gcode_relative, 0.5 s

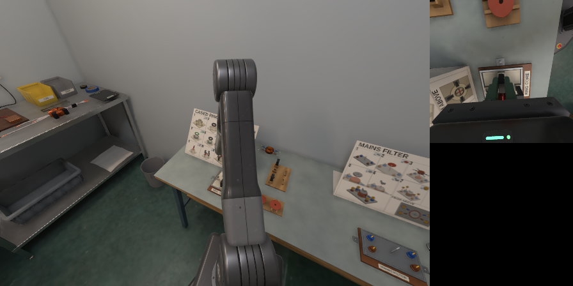R 480 115 70, 0 0 -100, -99 17 0, 13. Base. Camera -88 28 790, 73 24 -64, 32 -95 0

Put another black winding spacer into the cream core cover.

G91 G1 X0.2 Y-0.1 Z-8.8 A0.0 B0.1 C0.0 S25.1
